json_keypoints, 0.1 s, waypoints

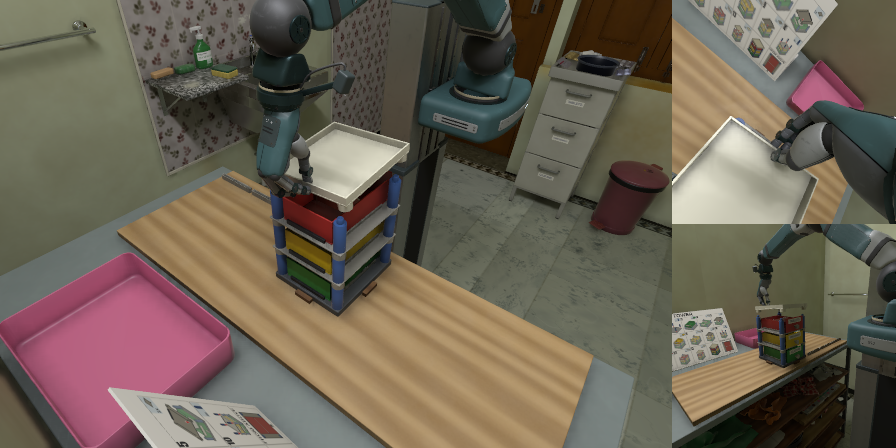R 13 -591 1128, 3 53 -85, -5 -85 -53, 0, tips 15 38 124, 24 52 125, 6 55 125. Base. Camera 391 -991 1486, -48 62 -63, 78 62 2
{"arm": {"points": [9.8, -654.6, 1230.1, 13.6, -582.4, 1133.8, 12.6, -599.4, 1123.1], "thumb": [14.6, 38.3, 124.3], "index": [24.1, 52.1, 125.2], "middle": [6.5, 54.7, 124.7]}, "base": [0.0, 0.0, 0.000]}

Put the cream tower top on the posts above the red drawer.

{"arm": {"points": [10.2, -664.5, 1226.1, 13.9, -592.5, 1129.8, 12.9, -609.4, 1119.1], "thumb": [17.7, 56.4, 117.3], "index": [21.0, 40.9, 119.9], "middle": [5.8, 47.9, 121.5]}, "base": [0.5, 0.0, 0.000]}
